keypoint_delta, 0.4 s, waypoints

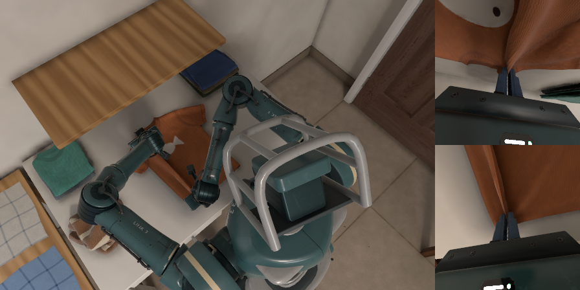R -65 1083 322, -19 96 22, 74 -1 67, 4. L -288 1081 545, -41 79 45, -74 0 -68, 5. Base. Camera 1891, 1 90 43, 100 -1 0

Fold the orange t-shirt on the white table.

R503477503526501521532492527 L512470510516498520523489526
